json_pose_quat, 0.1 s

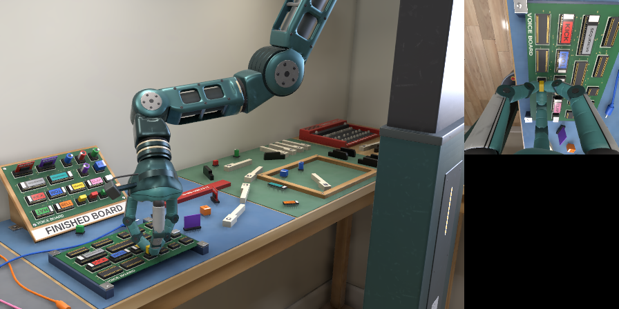R 223 403 40, 0 6 -100, 82 -57 -3, 5, tips 0 -12 152, 10 6 151, -7 4 150. Base. Camera -404 1022 469, 57 -77 -28, -80 -60 2
{"arm": {"position": [0.223, 0.403, 0.040], "rotation": [0.027, -0.887, -0.461, -0.016], "gripper": 0.005, "thumb": [0.000, -0.012, 0.152], "index": [0.010, 0.006, 0.151], "middle": [-0.007, 0.004, 0.150]}, "base": [0.000, 0.000, 0.000]}

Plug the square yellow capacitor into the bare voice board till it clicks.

{"arm": {"rotation": [0.027, -0.887, -0.461, -0.015], "gripper": 0.000, "thumb": [0.000, -0.008, 0.150], "index": [0.007, 0.002, 0.149], "middle": [-0.004, 0.002, 0.148]}}
